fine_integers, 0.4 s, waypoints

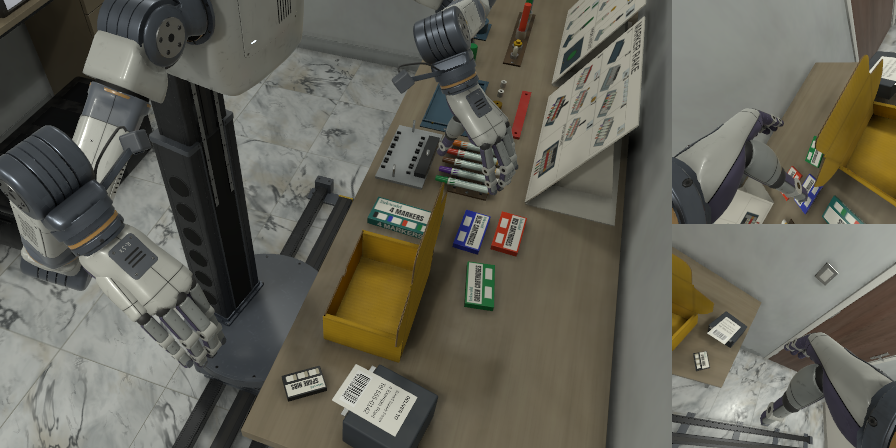R 355 -530 383, 0 0 -100, 100 0 0, 96, tips 15 -12 123, 21 106 124, 4 106 125, -13 107 122, -28 104 102. L 524 -10 288, 0 3 -100, -94 33 1, 96, tips 15 12 123, 21 -106 124, 4 -106 125, -13 -107 122, -28 -104 102. Base. Camera 720 -780 986, -34 58 -74, 86 51 0
35452,-52959,38293,-22200,-22217,-6,9600,1492,-1203,12306,2112,10564,12424,394,10632,12533,-1256,10668,12163,-2814,10436,10223,52359,-999,28790,-18126,25493,379,9600,1509,1198,12309,2107,-10567,12423,399,-10621,12529,-1252,-10687,12155,-2814,-10439,10221,0,0,0

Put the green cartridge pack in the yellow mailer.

36209,-52139,38059,-21492,-23084,-769,9600,1492,-1200,12307,2112,10562,12425,393,10631,12533,-1256,10666,12164,-2815,10434,10224,41103,3271,22749,-16129,26969,4,9600,1509,1197,12309,2108,-10567,12423,400,-10621,12529,-1252,-10687,12155,-2814,-10439,10221,1,-19,1
